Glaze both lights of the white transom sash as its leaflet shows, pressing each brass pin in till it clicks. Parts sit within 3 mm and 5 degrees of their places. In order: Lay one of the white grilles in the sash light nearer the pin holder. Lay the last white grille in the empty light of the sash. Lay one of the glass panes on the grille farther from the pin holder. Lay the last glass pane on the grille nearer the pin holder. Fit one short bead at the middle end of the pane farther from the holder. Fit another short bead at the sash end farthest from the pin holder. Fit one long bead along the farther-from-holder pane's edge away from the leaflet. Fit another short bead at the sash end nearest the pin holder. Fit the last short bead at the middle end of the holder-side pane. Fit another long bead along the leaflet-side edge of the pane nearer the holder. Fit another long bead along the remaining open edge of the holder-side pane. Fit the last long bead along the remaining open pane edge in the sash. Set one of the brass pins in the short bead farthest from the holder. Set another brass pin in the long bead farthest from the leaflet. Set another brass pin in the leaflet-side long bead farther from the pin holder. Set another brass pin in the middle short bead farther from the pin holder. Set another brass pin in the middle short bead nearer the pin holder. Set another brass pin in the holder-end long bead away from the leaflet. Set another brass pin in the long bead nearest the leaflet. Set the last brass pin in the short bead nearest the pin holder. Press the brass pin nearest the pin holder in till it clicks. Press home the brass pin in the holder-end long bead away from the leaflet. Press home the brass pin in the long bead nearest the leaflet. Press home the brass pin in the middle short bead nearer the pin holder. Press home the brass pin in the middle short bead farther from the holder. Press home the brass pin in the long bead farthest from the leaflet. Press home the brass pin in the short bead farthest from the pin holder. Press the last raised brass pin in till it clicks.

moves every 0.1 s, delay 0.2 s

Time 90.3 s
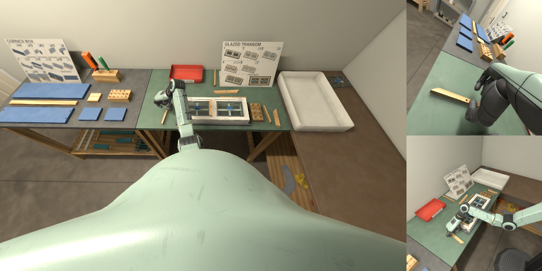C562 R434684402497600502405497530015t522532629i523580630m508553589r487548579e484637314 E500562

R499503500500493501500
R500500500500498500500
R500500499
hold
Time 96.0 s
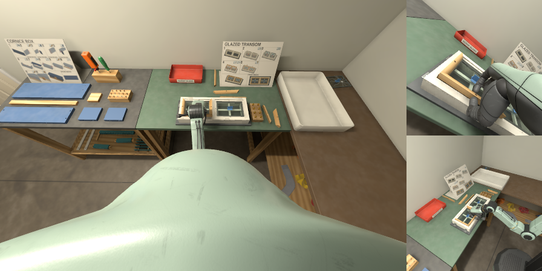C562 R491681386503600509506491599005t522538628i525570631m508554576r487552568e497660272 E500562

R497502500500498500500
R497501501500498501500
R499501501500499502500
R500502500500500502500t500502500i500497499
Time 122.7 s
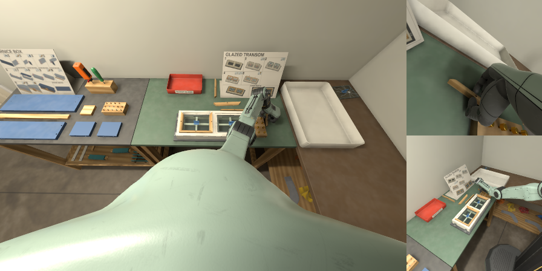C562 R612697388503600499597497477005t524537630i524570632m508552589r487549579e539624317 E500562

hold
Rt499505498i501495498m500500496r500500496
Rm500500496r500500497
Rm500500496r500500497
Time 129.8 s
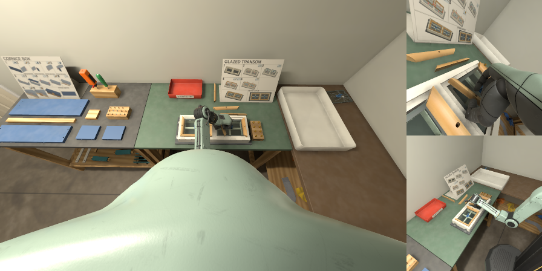C562 R533696371512599498595489529013t522533628i523579631m507552589r486548579e499659275 E500562

R500487500t500492501i499507500
R499489500500500502500t499490502i498510500
R498494499499502505500t497490508i497511506
R498497499499503507500t497491510i498507508
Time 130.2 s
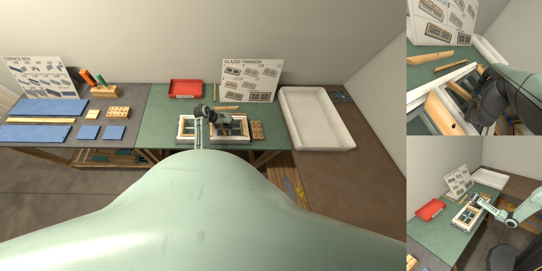C562 R533691371512599498595489529022t522527629i523584630m507552589r486548579e499659276 E500562

R498497499499503508500t497496506i498505508
R498497499499502508500t499498502i499503504
R498498499499502507500t499499501
R497498498499503507500t500499501
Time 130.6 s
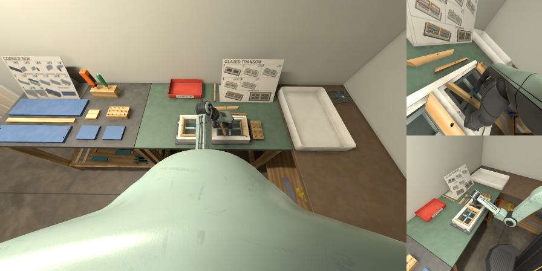C562 R532689371501600497597500525037t519518638i520594639m507552589r486548579e500658279 E500562

R497497499499503508500t501500500
R498498498499503508500t501500500
R498498498500503507500
R497498498500503507500
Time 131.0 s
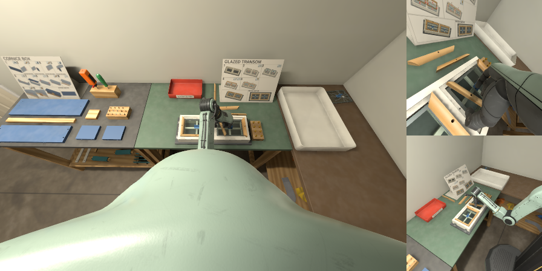C562 R530688370490599496597511521038t519517639i520596640m507552589r486548579e502657281 E500562

R498497498499503508500
R497503499499502506500
R495510500
R491510500
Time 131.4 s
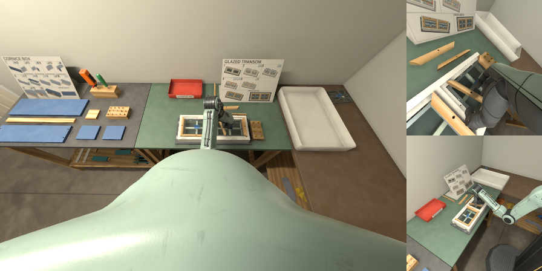C562 R529688369479598496596522517038t519517639i520596640m507552589r486548579e503657283 E500562

R486507499
R484505498
R484501500
R486500500
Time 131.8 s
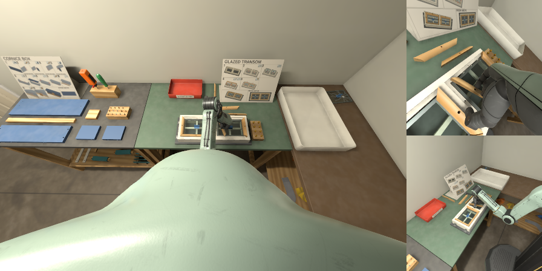C562 R524691369478598496596522517038t519517639i520596640m507552589r486548579e501657282 E500562

R488499500
R490500500
R492500500
hold
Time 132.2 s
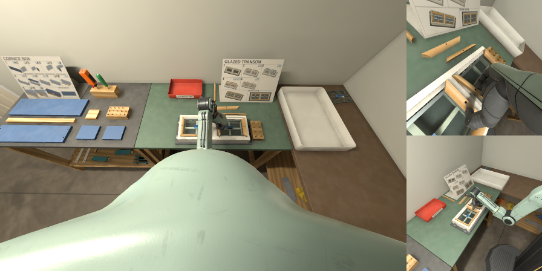C562 R518691369478597496596522516038t519517639i520596640m507552589r486548579e500657282 E500562

R501499500
R503499500
hold
hold
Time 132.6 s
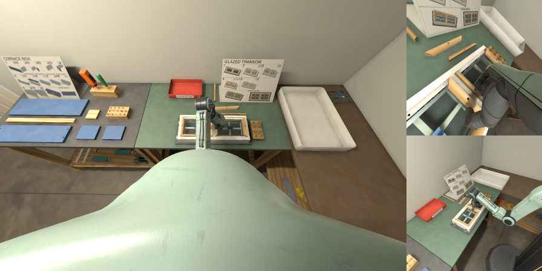C562 R517691369478597496596522516038t519517639i520596640m507552589r486548579e500657282 E500562

R499500501
R498501501
R497501500
hold
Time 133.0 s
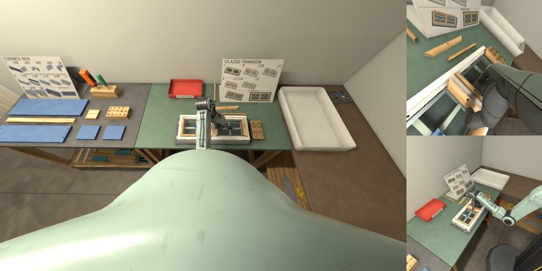C562 R517691370478597496596523517038t519517639i520596640m507552589r486548579e500657282 E500562

R499500500
R499500500
R501499500
R504499500
hold
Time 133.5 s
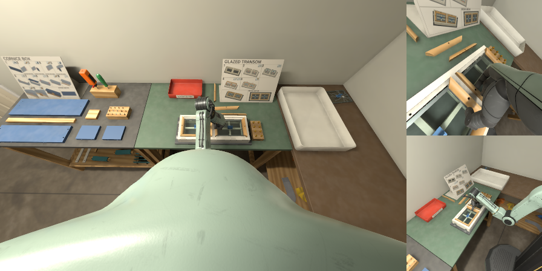C562 R516691370478597496596522517038t519517639i520596640m507552589r486548579e499657282 E500562

hold
hold
R500491500
R501482501
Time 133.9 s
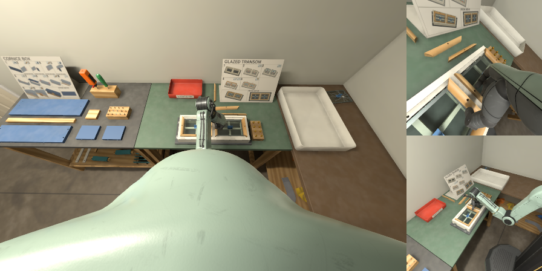C562 R517691370478597496596523517038t519517639i520596640m507552589r486548579e500657282 E500562

R503482506501499498500
R506489515501498494500
R511495530502495489500
R517500543503493485500
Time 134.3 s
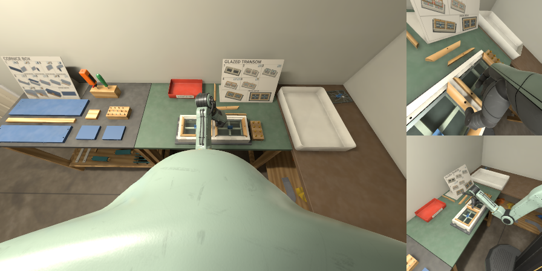C561 R519684373482598497597518518038t519517639i520596640m507552589r486548579e499656286 E500562

R520504550505492482500
R521507553506491481500
R521511551507491482500
R520514546508492483500
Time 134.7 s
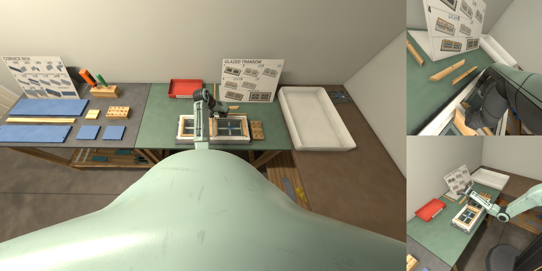C562 R530686397510599502594490532038t519517639i520596640m507552589r486548579e498651296 E500562

R514516533507494488500
R507516520505496493500
R503510509503498496500
hold
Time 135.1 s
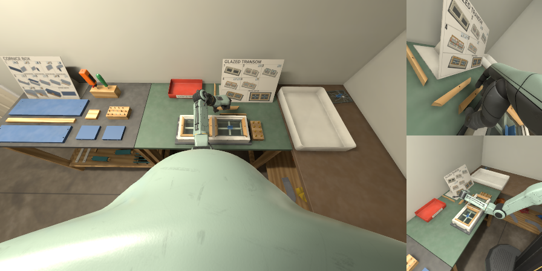C562 R536692409524597509589474537038t519517639i520596640m507552589r486548579e498647302 E500562

hold
hold
R501509498
R502517497501499500500
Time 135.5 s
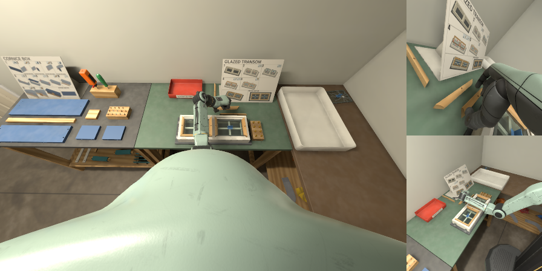C562 R536693410526596510588472538038t519517639i520596640m507552589r486548579e498647302 E500562

R501521497
R500520498
R500516499
R501512500
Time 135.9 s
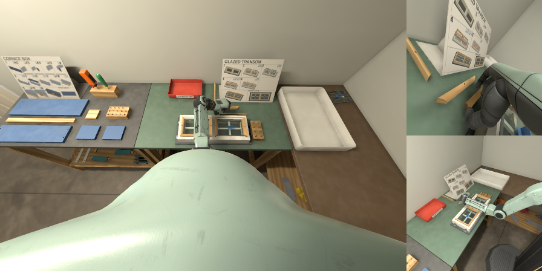C562 R536702409526596511588472538038t519517639i520596640m507552589r486548579e498648301 E500562

R507506501
R514501502
R519500501
R521500501
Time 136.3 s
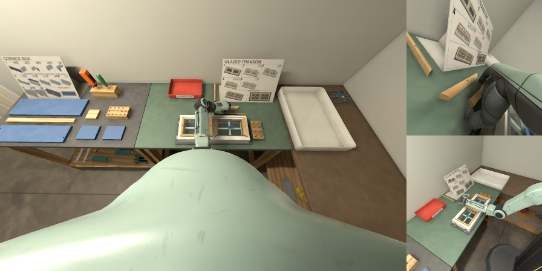C562 R539704409526596511588472538038t519517639i520596640m507552589r486548579e499648302 E500562

R519500502
R517500501
R509500500
R503500500
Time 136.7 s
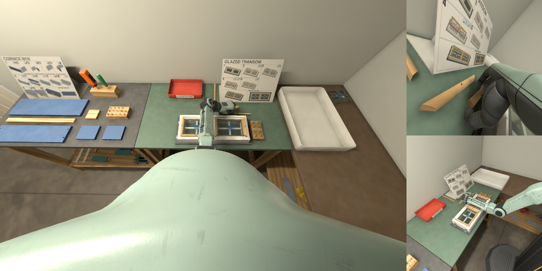C562 R547704410525596511588472538038t519517639i520596640m507552589r486548579e502647302 E500562

Rt501499500
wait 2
R500501500500499500500
R502500500
R507500500500499500500
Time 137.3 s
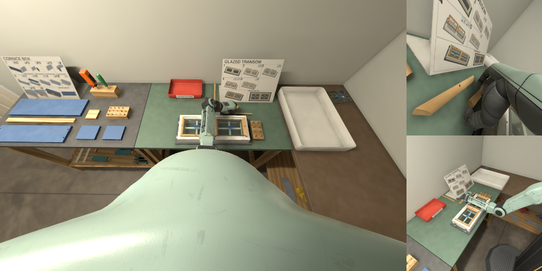C562 R548704410525596512588472539039t520516639i520596640m507552589r486548579e503647302 E500562

R513501501
R517500502t499501500
R519500502
R517500502
